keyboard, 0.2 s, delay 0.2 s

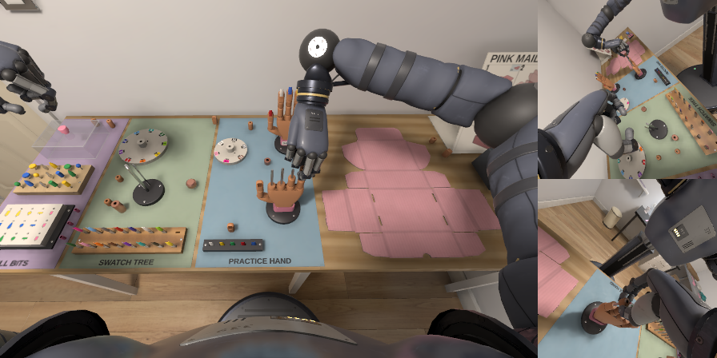R 78 394 294, -15 99 -5, 1 -5 -100, 12, tips 15 33 124, 24 60 126, 6 60 125, -10 41 60, -22 41 54. L -410 264 318, 0 100 0, -100 0 -9, 14, tips 17 -26 106, 17 -68 108, 7 -44 74, -10 -40 66, -21 -39 60. Base. Head 0 56. Camera 588, 0 83 56, 100 0 0

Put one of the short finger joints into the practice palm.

R> f6 x12
